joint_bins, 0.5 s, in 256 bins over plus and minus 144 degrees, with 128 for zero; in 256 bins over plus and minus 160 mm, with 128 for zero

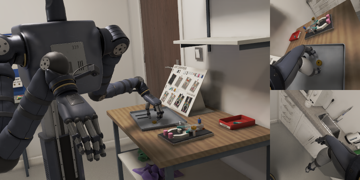R joints 27 13 -25 130 8 -115 30, 469 -133 262, 0 0 -100, 100 0 0, 96, tips 15 -12 123, 21 106 124, 4 106 125, -13 107 122, -28 104 102. L joints -41 -2 97 86 78 -87 -85, -107 552 41, 0 0 -100, -96 -26 0, 41, tips 15 -20 124, 24 -76 125, 6 -75 125, -10 -40 66, -22 -39 60. Torso joints 795. Base. Camera 1059 -403 524, -79 57 -20, 60 80 -9

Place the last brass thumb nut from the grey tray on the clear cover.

128 128 128 128 128 128 128 255 128 128 128 128 128 128 128 128 128 128 128 128 128 128 128 129 128 127 125 127 129 126 75 127 122 128 128 134 129 128 133 128 127 128 128 129 128 128 128 128 128 128
